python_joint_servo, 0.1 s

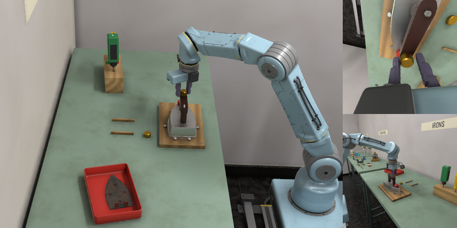R joints 3 26 -38 85 -10 89 173, 511 -241 141, -1 0 -100, 88 48 -1, 31. Torso joints 373. Base. Camera 665 1418 1165, -5 -83 -56, -100 2 6
arm.servo_j([0.048, 0.458, -0.657, 1.484, -0.177, 1.548, 3.027])
arm.gripper.move(0.031)
torso.move(0.373)
base.move(0.000, 0.000, 0.000)

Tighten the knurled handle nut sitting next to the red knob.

arm.servo_j([0.035, 0.471, -0.689, 1.477, -0.160, 1.554, 2.848])
arm.gripper.move(0.039)
